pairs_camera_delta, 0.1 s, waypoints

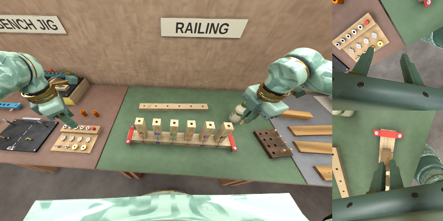R 307 31 440, 1 62 78, 27 75 -60, 10. L -359 34 436, -1 63 78, 64 60 -48, 53. Base. Head -1 52. Camera 1418, 0 -62 -78

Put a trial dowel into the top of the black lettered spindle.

R: position x=-39 y=-8 z=-4 rotation rx=+0.0 ry=-0.4 rz=+0.3 grip=-10 | L: position x=+1 y=+0 z=+1 rotation rx=+0.0 ry=-0.2 rz=-0.2 grip=+1 | base forward=+0 left=+0 turn_left=+0.0
